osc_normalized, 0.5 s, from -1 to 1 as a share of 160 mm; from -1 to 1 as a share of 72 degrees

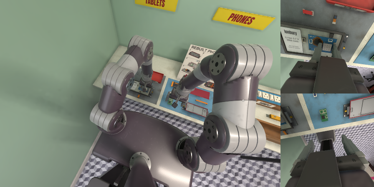R 338 -91 165, 0 0 -100, 0 -100 0, 94. L 429 141 41, 1 0 -100, -1 -100 0, 36. Camera 1 23 842, 41 16 -90, 36 -93 0

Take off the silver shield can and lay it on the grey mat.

[-0.002, -0.001, 0.001, 0.000, 0.000, 0.000, -1.00, 0.001, 0.001, 0.005, 0.000, 0.000, 0.000, 0.91]
